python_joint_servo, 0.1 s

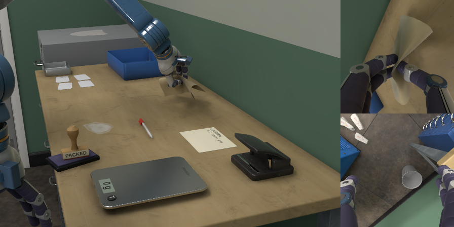R joints 121 0 67 0 -53 -90, 659 -225 92, 0 0 -100, 0 100 0, 126, tips 0 -75 146, 12 74 147, -12 74 147. L joints 133 55 84 -106 -53 116, 496 698 80, 4 67 -74, -7 -74 -67, 0, tips 0 7 143, 12 -6 145, -12 -6 145. Torso joints 748. Camera 1105 -581 460, -43 84 -33, 89 45 -3
right.servo_j([2.109, 0.000, 1.164, 0.000, -0.929, -1.571])
right.gripper.move(0.126)
right.move_thumb(0.000, -0.075, 0.146)
right.move_index(0.012, 0.074, 0.147)
right.move_middle(-0.012, 0.074, 0.147)
left.servo_j([2.328, 0.961, 1.467, -1.847, -0.928, 2.029])
left.gripper.move(0.000)
left.move_thumb(0.000, 0.007, 0.143)
left.move_index(0.012, -0.006, 0.145)
left.move_middle(-0.012, -0.006, 0.145)
torso.move(0.748)

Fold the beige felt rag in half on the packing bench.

right.servo_j([2.108, 0.000, 1.162, 0.000, -0.931, -1.571])
left.servo_j([2.234, 0.888, 1.477, -1.881, -0.941, 2.218])
left.move_thumb(0.000, -0.003, 0.139)
left.move_index(0.012, 0.003, 0.142)
left.move_middle(-0.012, 0.003, 0.141)
